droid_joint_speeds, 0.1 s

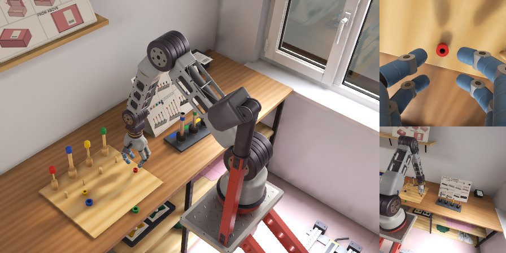R joints -3 48 114 0 18 -14, 744 27 71, 0 0 -100, 95 30 0, 34, tips 18 -25 147, 18 25 147, -18 25 146, -18 -25 147. Torso joints 474. Base. Camera -217 962 1425, 45 -61 -65, -77 -64 6

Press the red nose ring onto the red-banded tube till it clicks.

[0.04, 0.04, -0.02, 0.00, -0.03, -0.04, 0.73, 0.000, 0.000, 0.000, 0.000, 0.000, 0.000, 0.000, 0.000, 0.000, 0.000, 0.000, 0.000, 0.000, 0.000, 0.000, 0.00]
